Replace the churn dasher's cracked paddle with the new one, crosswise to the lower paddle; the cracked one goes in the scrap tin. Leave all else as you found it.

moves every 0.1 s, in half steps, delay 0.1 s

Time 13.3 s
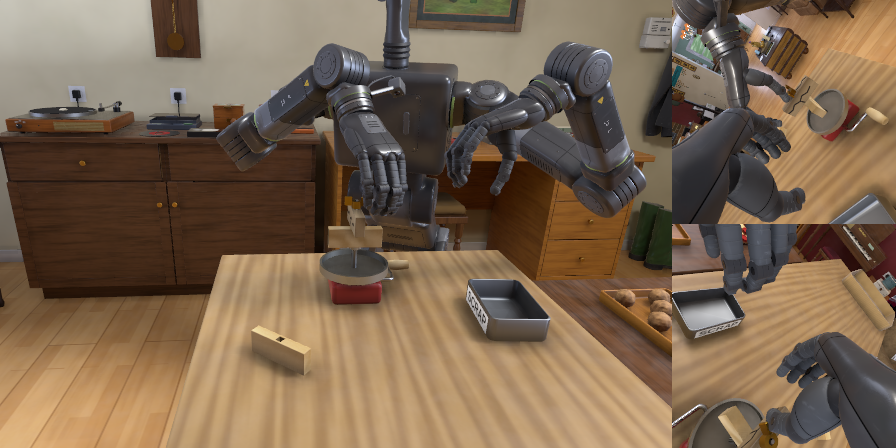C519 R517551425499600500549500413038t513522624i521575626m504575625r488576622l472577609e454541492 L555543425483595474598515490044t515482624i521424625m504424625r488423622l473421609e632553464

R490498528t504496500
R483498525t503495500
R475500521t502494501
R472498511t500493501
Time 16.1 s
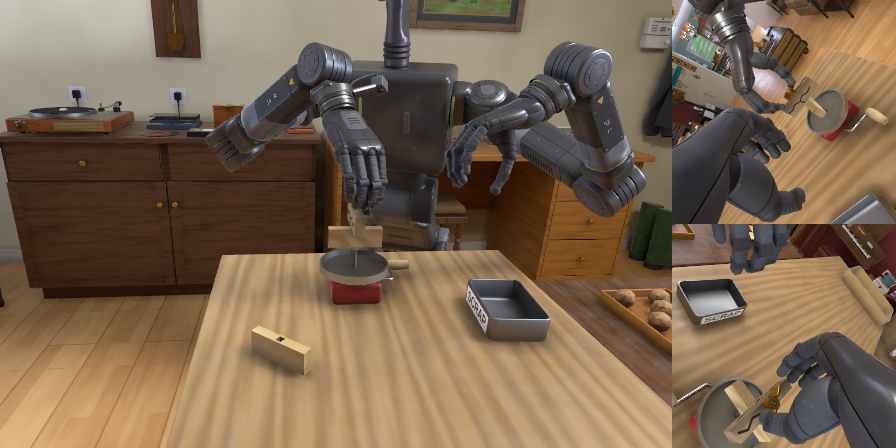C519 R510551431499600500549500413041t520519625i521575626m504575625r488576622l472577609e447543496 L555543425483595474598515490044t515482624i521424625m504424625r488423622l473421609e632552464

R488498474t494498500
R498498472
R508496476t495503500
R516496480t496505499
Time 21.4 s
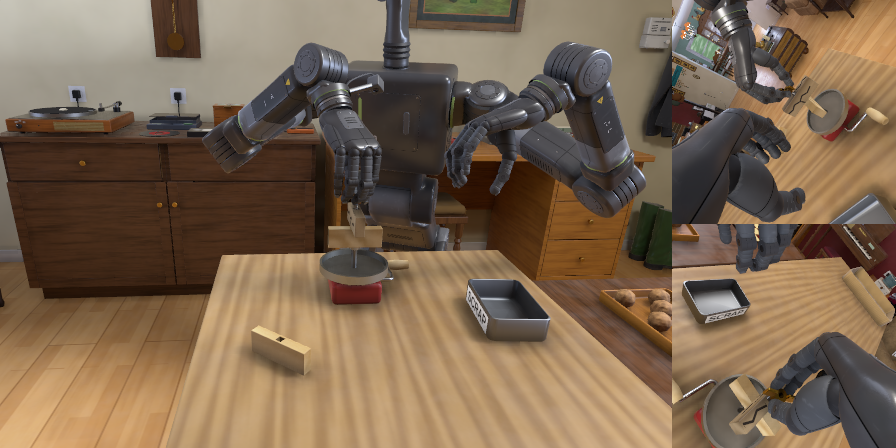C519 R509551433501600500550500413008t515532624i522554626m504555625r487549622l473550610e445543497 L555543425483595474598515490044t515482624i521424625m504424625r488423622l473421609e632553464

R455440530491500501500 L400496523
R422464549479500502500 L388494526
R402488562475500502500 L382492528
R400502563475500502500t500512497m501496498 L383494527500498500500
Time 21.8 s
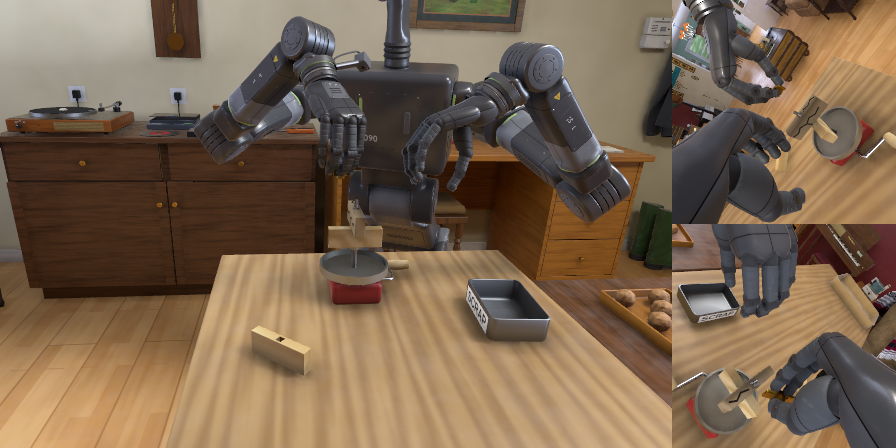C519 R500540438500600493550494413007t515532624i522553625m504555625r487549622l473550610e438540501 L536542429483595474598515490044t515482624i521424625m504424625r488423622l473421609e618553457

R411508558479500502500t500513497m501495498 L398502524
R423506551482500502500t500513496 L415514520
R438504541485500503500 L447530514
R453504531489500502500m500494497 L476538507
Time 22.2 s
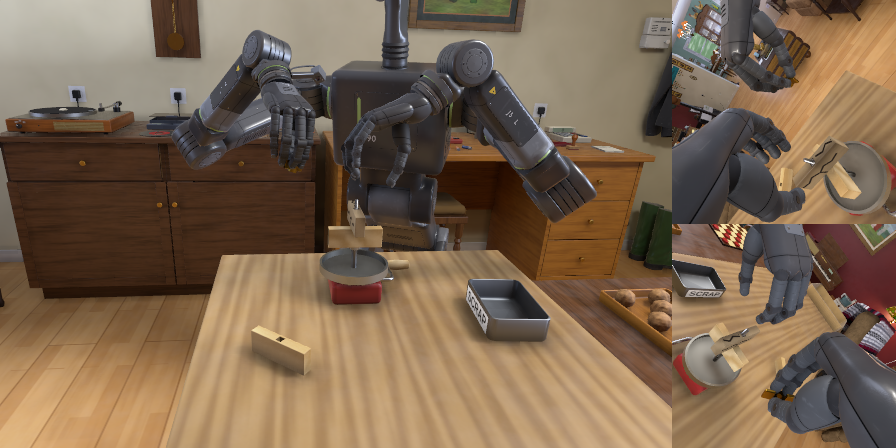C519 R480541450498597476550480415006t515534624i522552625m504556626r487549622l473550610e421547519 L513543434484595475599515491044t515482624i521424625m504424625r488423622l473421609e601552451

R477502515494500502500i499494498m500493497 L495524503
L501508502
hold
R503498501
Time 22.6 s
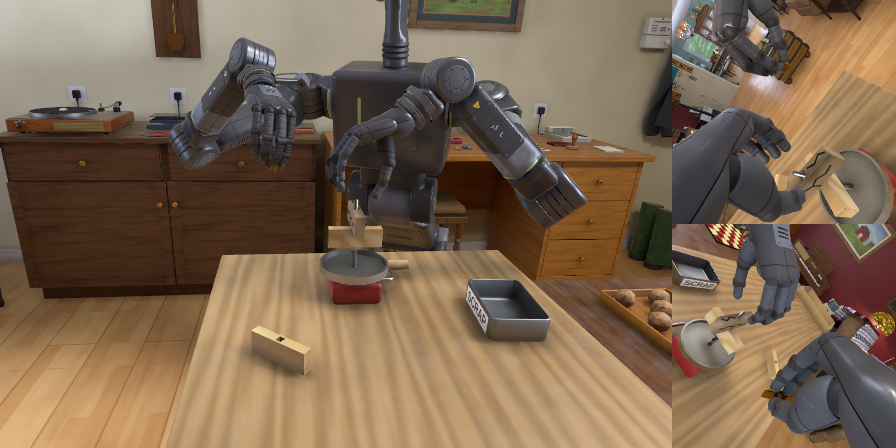C519 R474542453497595470550476417005t515534624i521553625m504556626r487549622l473550610e417550528 L509549435483595474598515491044t515482624i521424625m504424625r488423622l473421609e599555452

hold
hold
L504498502
R504498502
L503498501
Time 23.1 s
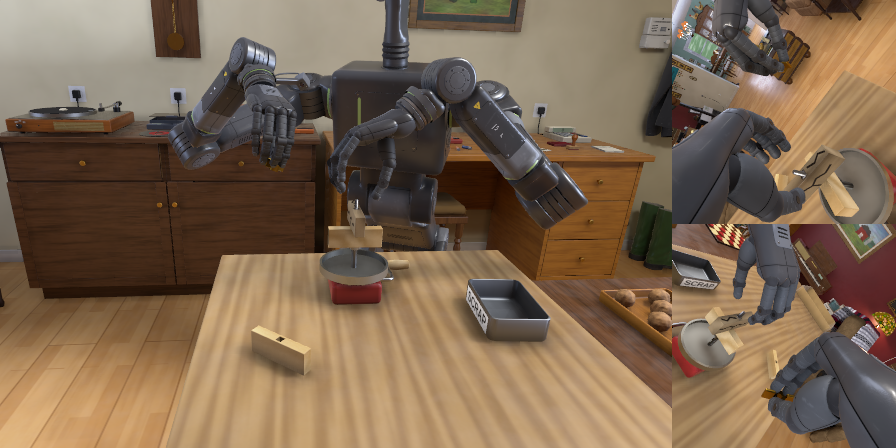C519 R474542453497596471550476417005t515534624i521552625m504556626r487549622l473550610e417549527 L510549435483595474598515491044t515482624i521424625m504424625r488423622l473421609e599555453

hold
hold
hold
L499522498t500494500i500504500m500505500r500505500l500505500
Rt499512496r501499499 L495548496
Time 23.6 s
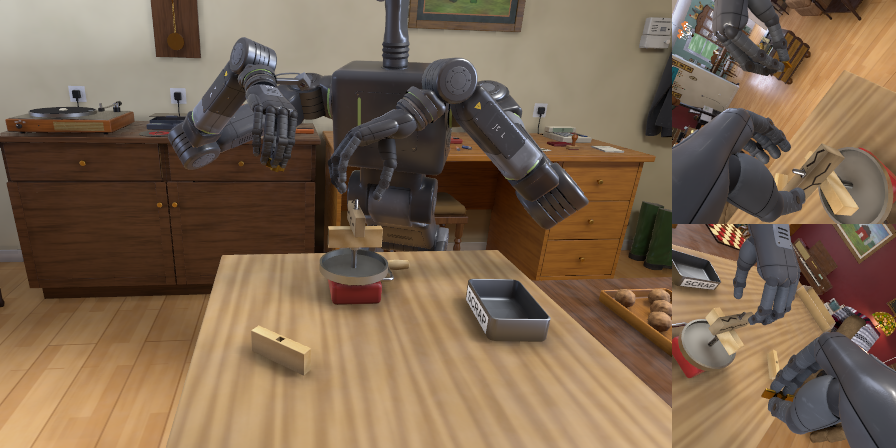C519 R474542453497596471550476417005t515534624i521552625m504556626r487549622l473550610e417550527 L510549435483595474598515491044t515482624i521424625m504424625r488423622l473421609e600555453

L495556496t500494500i500504500m500505500r500505500l500505500
L498544497t500495500i500504500m500505500r500505500l500505500
Rt498510497i499495498 L499524498t500496500i500504500m500505500r500505500l500505500
R501498502t498508498i499496499 Lt500496500i500504500m500505500r500505500l500505500
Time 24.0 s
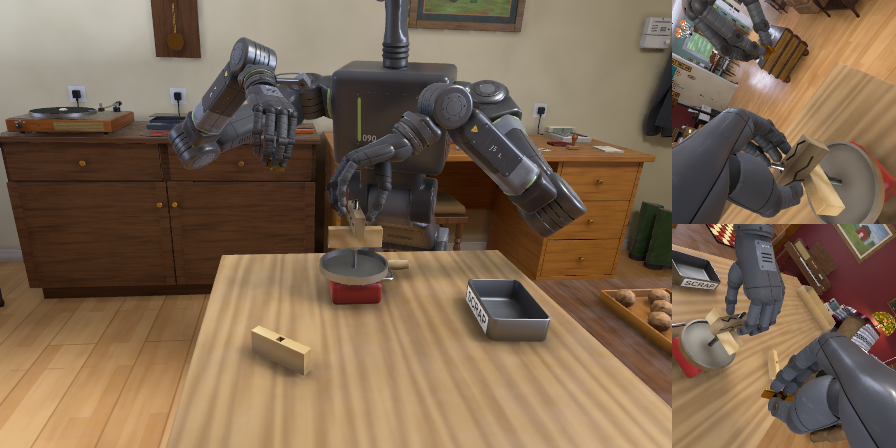C519 R474542453497596471550476417005t515534624i521552625m504556626r488549622l473550610e417550527 L509560433483595474598515491031t515476625i521429625m504430625r488430622l472428609e602561456

L501498502t500495500i500504500m500505500r500505500l500505500
Ri500497499r500499500 Lt500495500i500504500m500505500r500505500l500505500
Rt498509497m501494497 L501498502t500496500i500504500m500505500r500505500l500505500
Lt500495500i500504500m500505500r500505500l500505500
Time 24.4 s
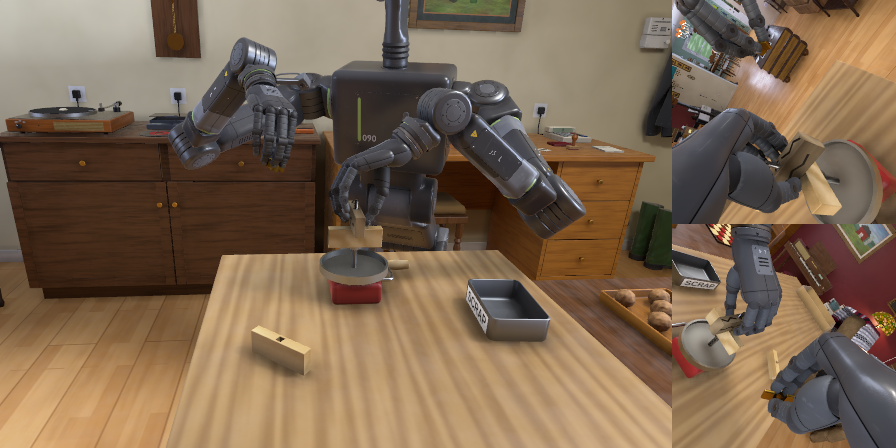C519 R474542453497596471550476417006t515533625i521552626m504555626r488549621l473550610e417550527 L509561433483595474598515491020t515470625i521434625m504436625r488436622l472434609e602561456

Lt500495500i500504500m500505500r500505500l500505500
Lt499500500i500504500m500502500r500505500l500505500
Lt500498499i500501500
Lt500491497i500502499m500502499
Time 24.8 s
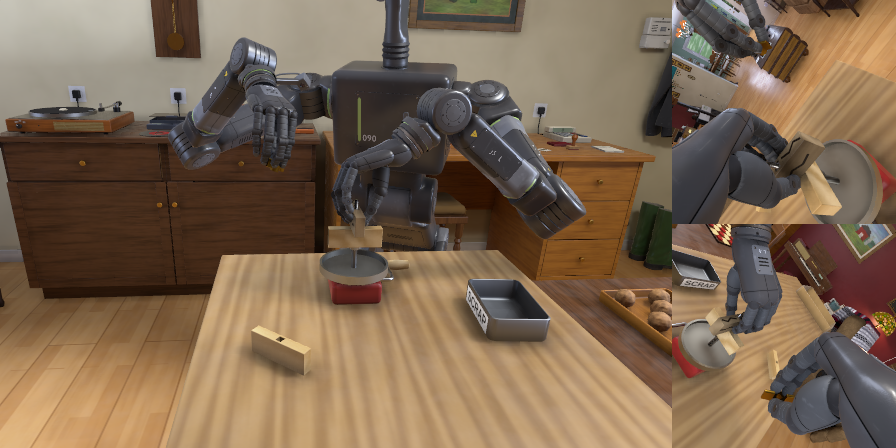C519 R474542453497596471550476417006t515533624i521552625m505555626r488549622l473550610e417550527 L509560433483595474598515491014t515468625i521438625m504440626r488442622l472441609e602561456

Lt501483495i500505498m500503498
Lt502480493i500508497m500505497r500502499
Lt501481494m500505498r500503499
Lt501482494
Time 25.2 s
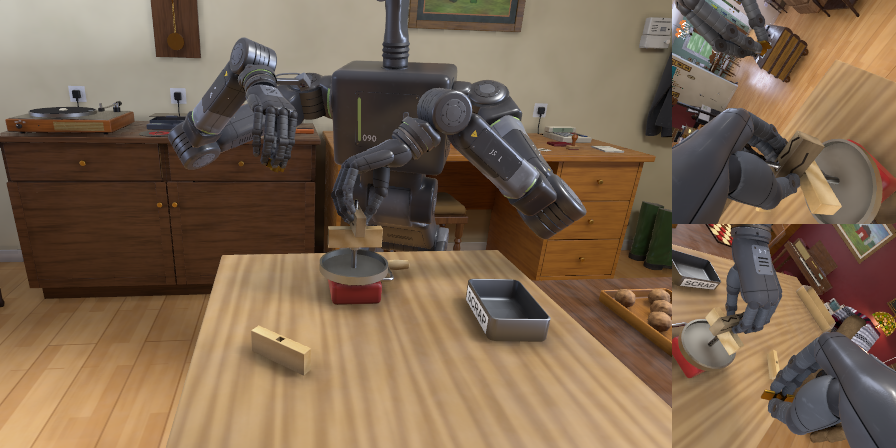C519 R474542453497596471550476417006t515533624i521552625m505555626r488549622l473550610e417550527 L509561433483595474598515491012t516466624i521438625m504441625r487443622l472442609e602561456

hold
hold
L501458502
L503416501
L509390499498498501500
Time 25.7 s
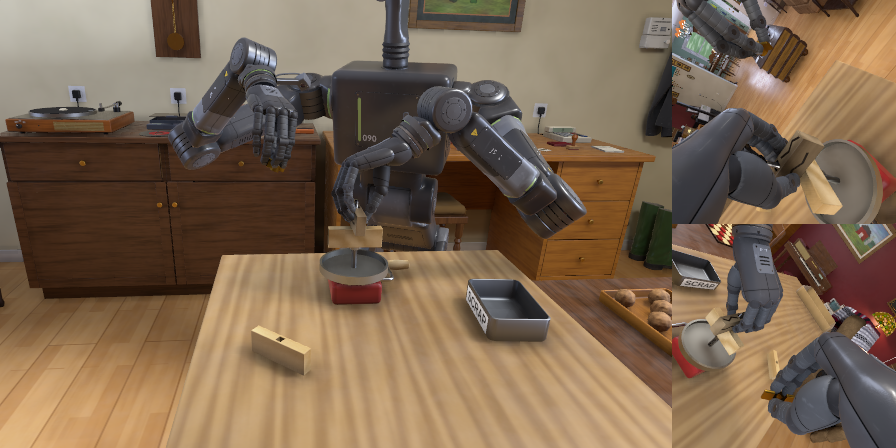C519 R474542453497596471550476417006t515533624i521552625m505555626r488549622l473550610e417550527 L509558433483595474598515491011t516466624i521438625m504441625r487443622l472442609e601560455

L523394495
L556444480500502500500e523476495
L591506467500506500500
L603550461
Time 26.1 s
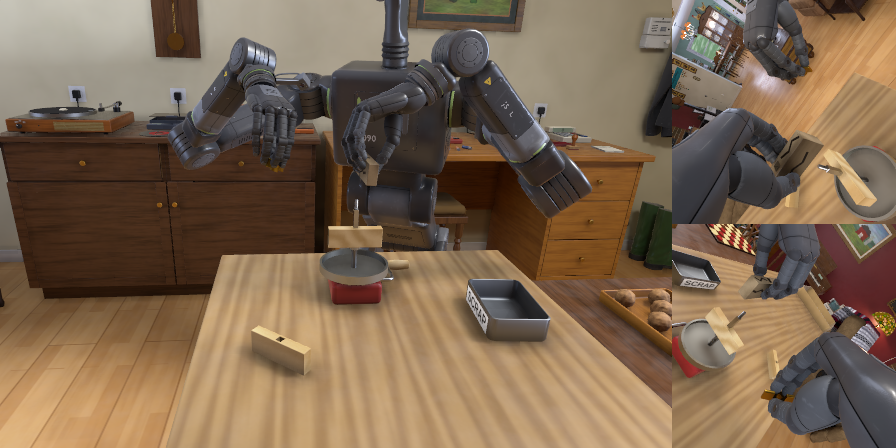C519 R474542453497596471550476417006t515533624i521552625m505555626r488549622l473550610e417549527 L514539431483595474598515491011t516466624i521438625m504441625r487444622l472442609e600549450

L600566463500504500500
L597570465500506500500
L594570464
L594570464500504500500t500483494
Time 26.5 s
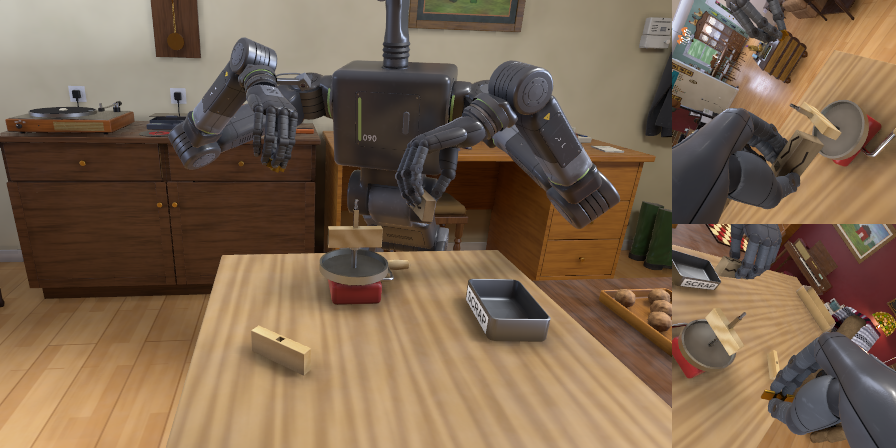C519 R474542453497596471550476417006t515533624i521552625m505555626r488549622l473550610e417550527 L536552423481595475598516487011t516466624i521438625m504441625r487444622l472442609e619557459

L594570464
L589568465499504498500
L583562469499504498500
L569550474499504498500
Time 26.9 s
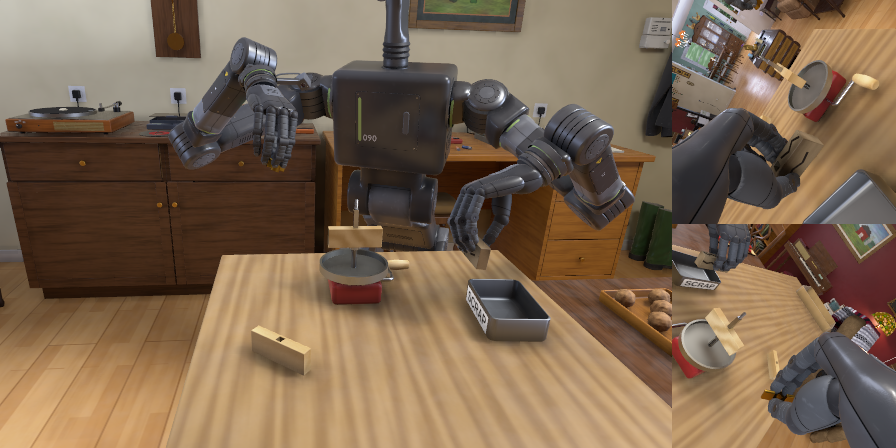C519 R474542453497596471550476417006t515533624i521552625m505555626r488549622l473550610e417550527 L556567415480595475597516484011t516466624i521438625m504441625r487444622l472442609e633561470

L550536481
L528520491
hold
L499498503502500499500t499483494r501503498
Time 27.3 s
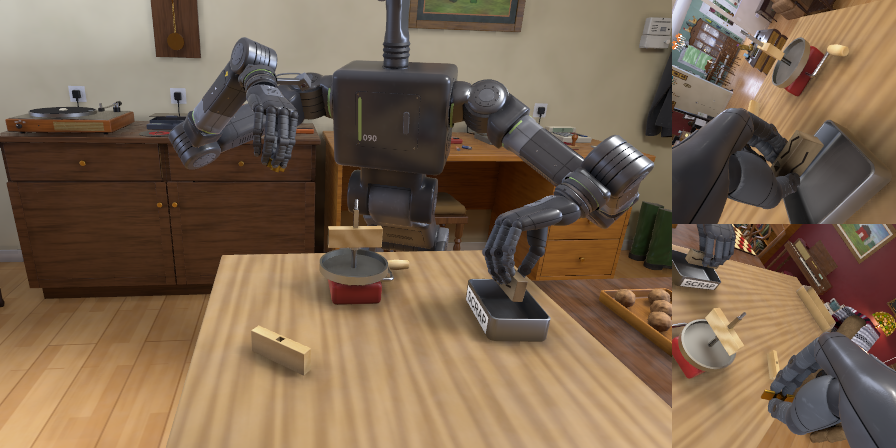C519 R474542453497596471550476417006t515533624i521552625m505555626r488549622l473550610e417550527 L568576410480595475597516482011t516466624i521438625m504441625r487444622l472442609e638562474

hold
hold
hold
hold
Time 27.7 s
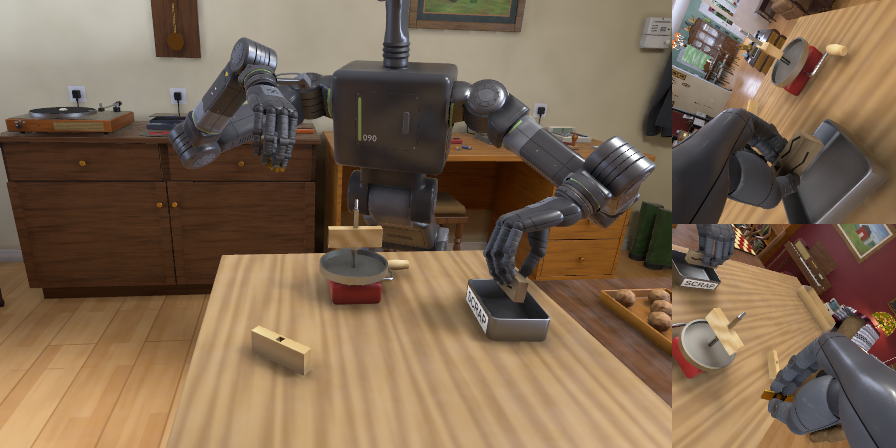C519 R474542453497596471550476417006t515533624i521552625m505555626r488549622l473550610e417550527 L568576410481595476597515482011t516466624i521438625m504441625r488444621l472442609e638562474

L497496502
hold
hold
hold
L501520504500502500500
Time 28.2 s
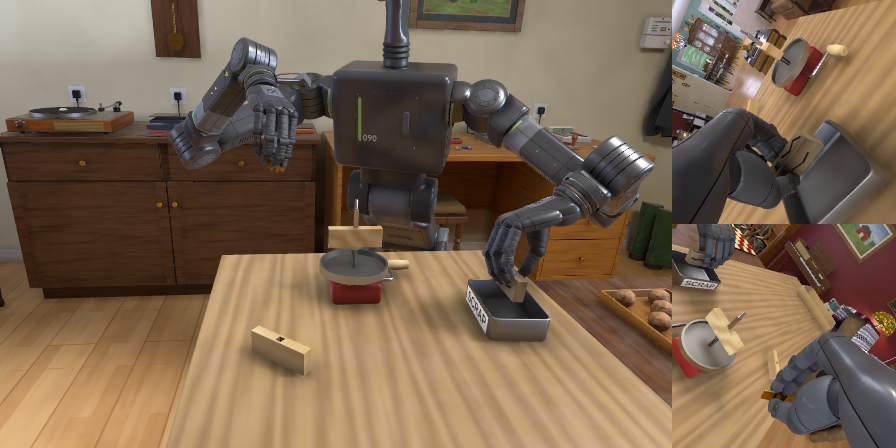C519 R474542453497596471550476417006t515533624i521552625m505555626r488549622l473550610e417550527 L567576410481595476597515482011t516466624i521438625m504441625r488444621l472442609e637562474

L500542507500504500500
L500550507
L501542504
L501534502
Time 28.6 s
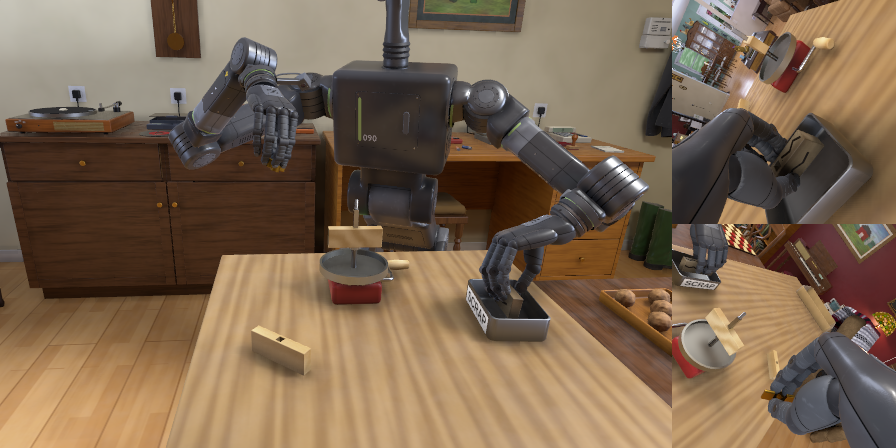C519 R474542453497596471550476417006t515533624i521552625m505555626r488549622l473550610e417550527 L567585411480595476597515481011t516466624i521438625m504441625r488444621l472442609e638565476

L501524502
hold
L499502503
Lt498484494i499509497m501505498r500502499
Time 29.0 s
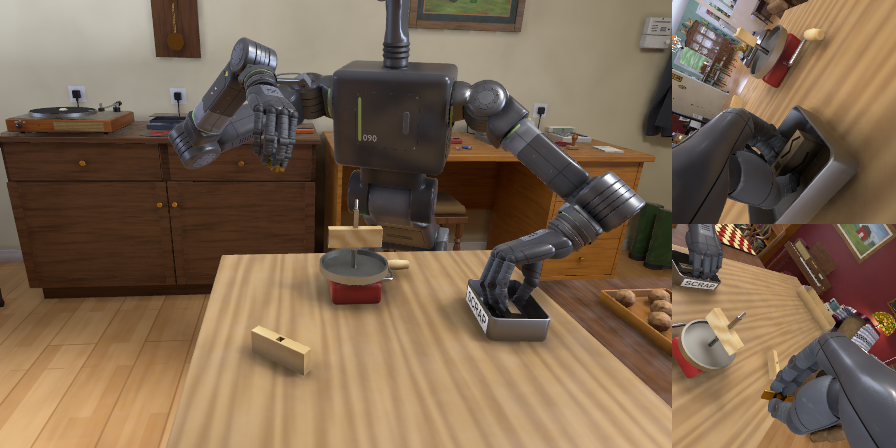C519 R474542453497596471550476417006t515533624i521552625m505555626r488549622l473550610e417550527 L568589411480595476597515481011t516466624i521438625m504441625r488444621l472442609e637567478

hold
Lt498488496i499507498m500504498r500501499
L498496501t500496499i500502500m500501500r500501500
L498494501t501500500i501499500m499500500r501500500l500499500
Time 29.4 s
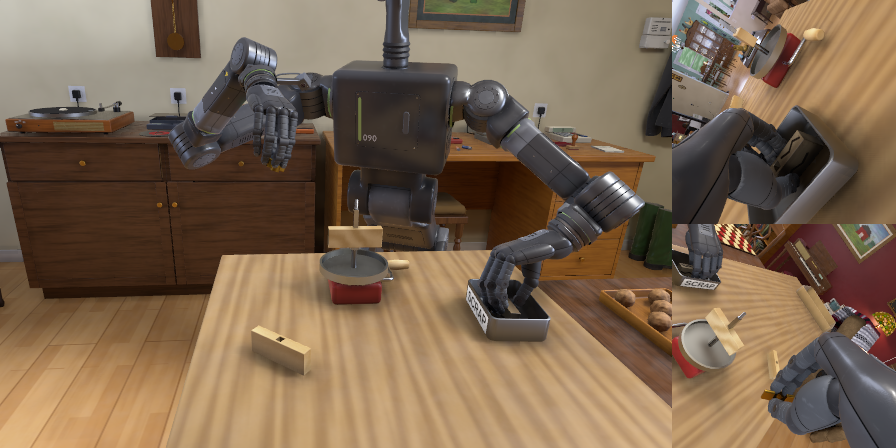C519 R474542453497596471550476417006t515533624i521552625m505555626r488549622l473550610e417550527 L567590411480595476597515481012t515466624i520438625m504441625r487443621l472442609e637567478

Lt501501500i501498500m500499500r500499500l500498500
L501488502t500501500i500498500m500498500r500498500l500497500
L501462502t500502500i500498500m500497500r500497500l500497500
L497432502t499506500i500495500m500493500r500492500l500493500
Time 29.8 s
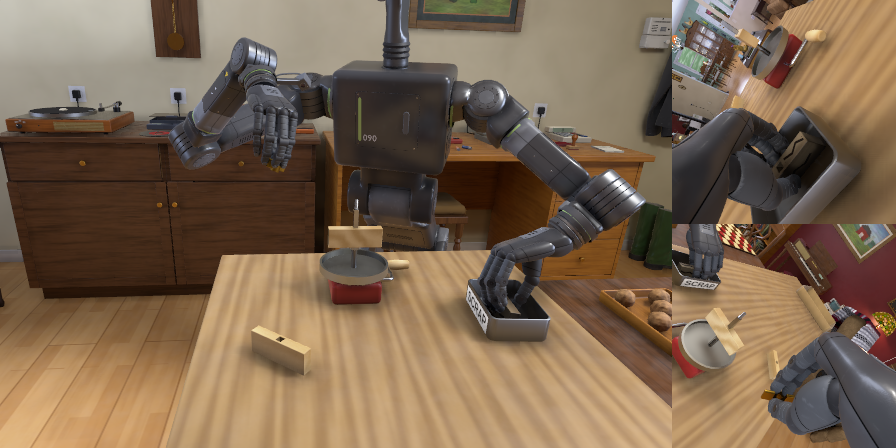C519 R474542453497596471550476417006t515533624i521552625m505555626r488549622l473550610e417550527 L567588411480595476597515480016t516468625i521436625m504439626r488442621l472440609e637566478

L490406499t499511500i500489500m500488500r500487500l499486500
L475400495500498500500t499513500i500487501m500487500l498484500
L447422482509486503500i500492500r500489500l501488500
L421456471519472507500i500498500
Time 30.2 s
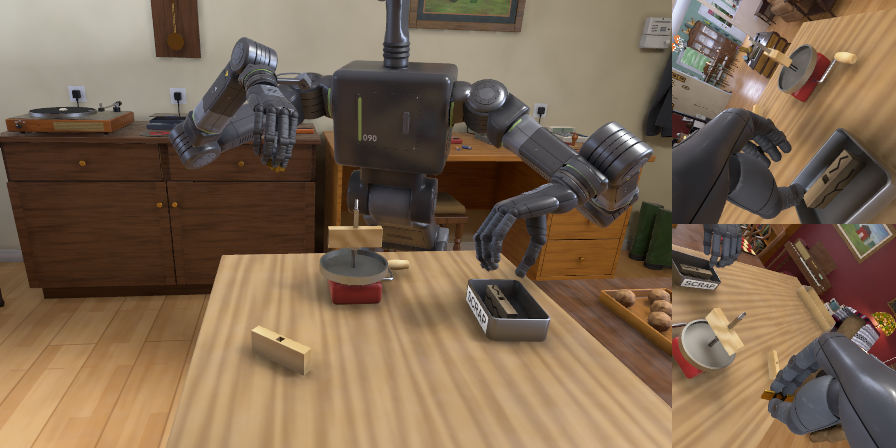C519 R474542453497596471550476417006t515533624i521552625m505555626r488549622l473550610e417550527 L565571410480595476597515481036t515478625i521425625m504428626r488430621l471427609e636561471

L403488466523466509500
L398504465523464509500i500501500
L394514462523464509500
L394516462523464509500
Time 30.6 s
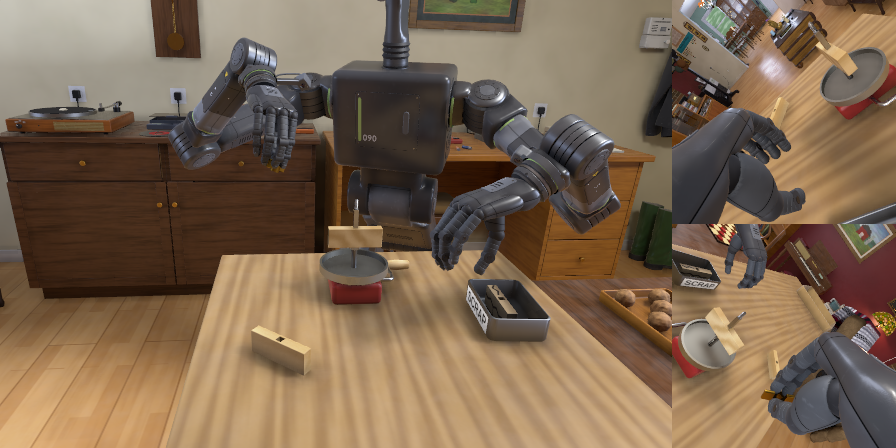C519 R474542453497596471550476417006t515533624i521552625m505555626r488549622l473550610e417550527 L543567402479597489597522510044t515483625i521423625m504424626r488424621l473421609e621561462

L394518462523466509500
L394516462522466507500
L394516462522464507500
L394518462520464508500
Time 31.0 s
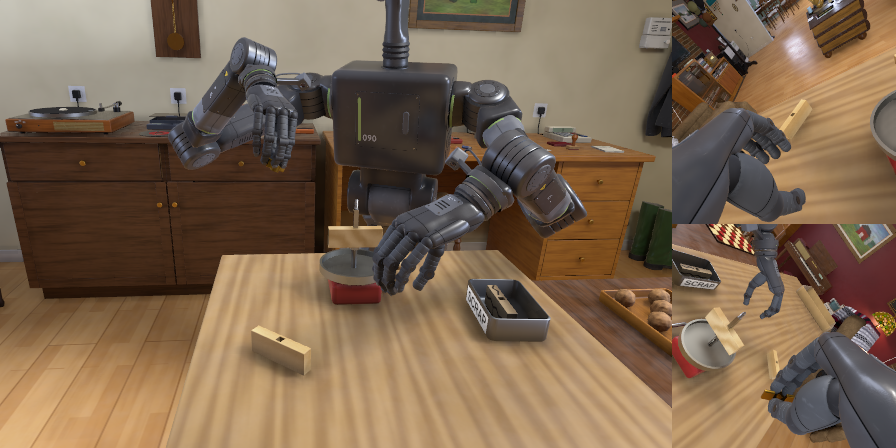C519 R474542453497596471550476417006t515533624i521552625m505555626r488549622l473550610e417549527 L520571394475597500589523539044t515483625i521424625m504424626r488424621l473421609e602561456

L398518462520466508500
L399518463520466508500
L409516467519468507500
L418516470517472508500
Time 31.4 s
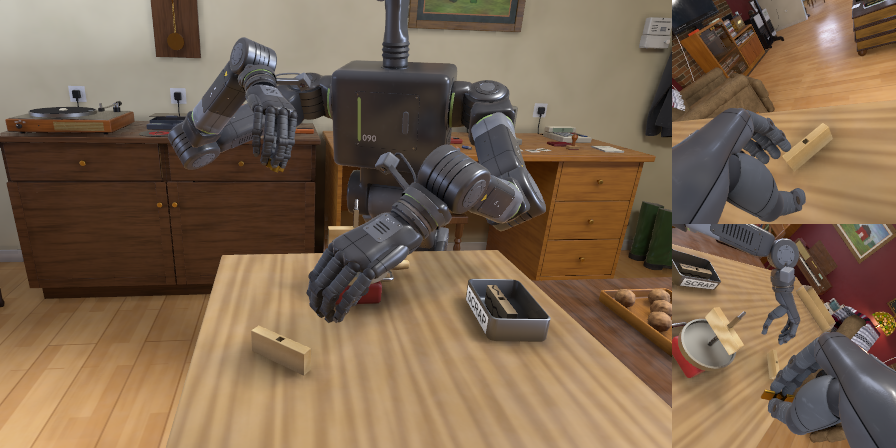C519 R474542453497596471550476417006t515533624i521552625m505555626r488549622l473550610e417549527 L497575386469595509575519563044t515483625i521424625m504424626r488424621l473421609e582557453

L437512477513476506500
L453510483509482503500
L477506491504490502500
hold
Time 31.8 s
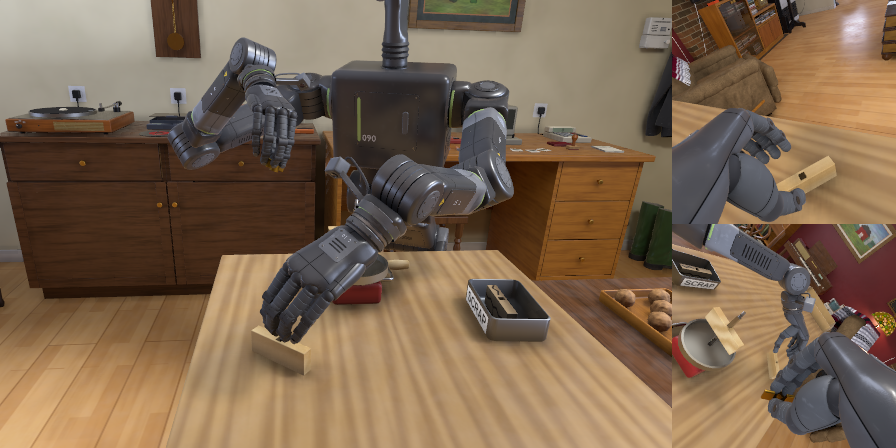C519 R474542453497596471550476417006t515533624i521552625m505555626r488549622l473550610e417549527 L484577381464592513564514575044t515483625i521424625m504424626r488424621l473421609e566550453

hold
hold
hold
L501498502
Rt499510497i500498499 L499512503t500494500i500505500m500506500r500505500l500504500
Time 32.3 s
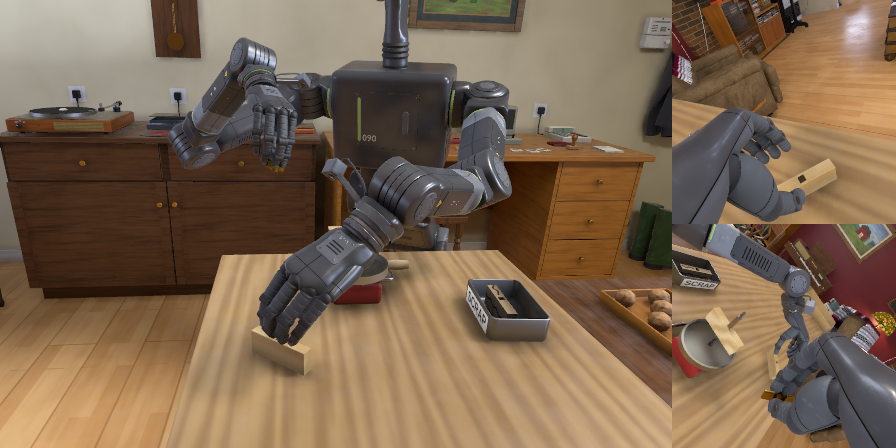C519 R474542453497596471550476417006t515533624i521552625m505555626r488549622l473550610e417549527 L484578381464592513564515576044t515483625i521424625m504424626r488424621l473421609e565549453

L494538506501498502500
L493556507t500494500i500505500m500506500r500505500l500504500
L492554506t500495500i500505500m500506500r500505500l500504500
L493536504t500495500i500505500m500506500r500504500l500504500
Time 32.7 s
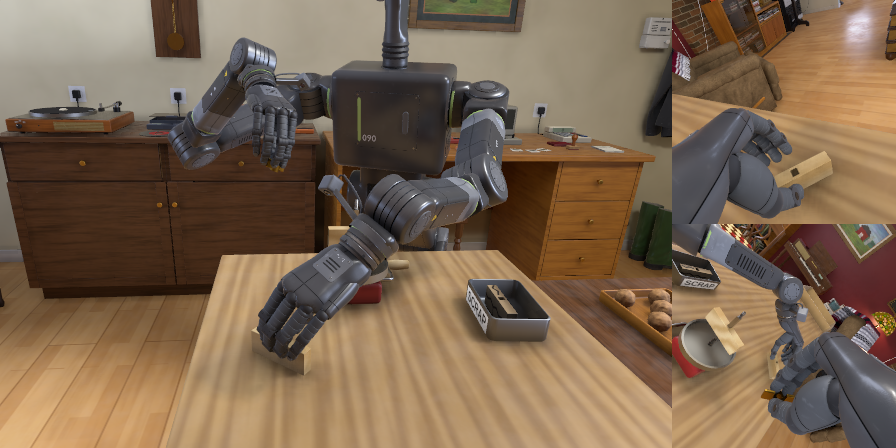C519 R474542453497596471550476417006t515533624i521552625m505555626r488548622l473550610e417550527 L482585382463592513563514576034t515477625i521429625m504429626r488428621l473425609e564552455

L498516504t500495500i500505500m500506500r500504500l500504500
Lt500494500i500505500m500506500r500504500l500505500
Lt500495500i500505500m500506500r500504500l500505500
Lt500495500i500505500m500506500r500504500l500505500
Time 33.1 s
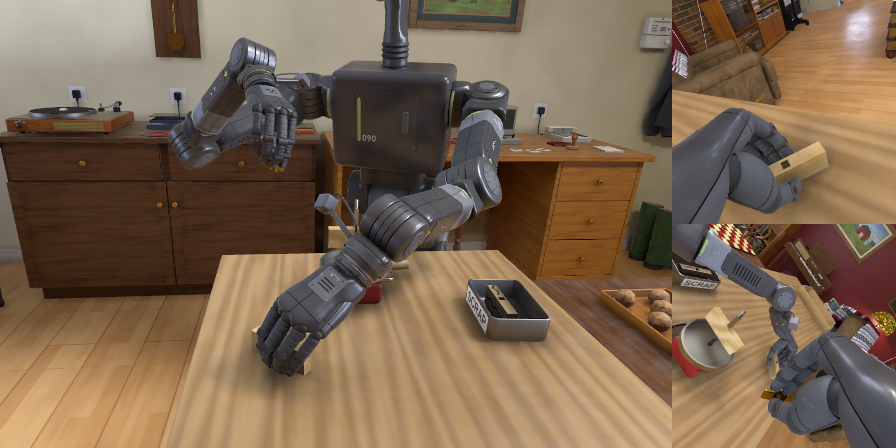C519 R474542453497596471550476417006t515533624i521552625m505555626r488548622l473550610e417549527 L481590382463592513563515576021t515471625i521435626m504437626r488434621l473430609e562553456

Lt500494500i500506500m500506500r500504500l500505500
Lt500499500i500506500m500502500r500504500l500505500
Lt500495498i500502499m501502499r500507500l500508500
Lt501487496i499504498m501503498r500507500l500507500
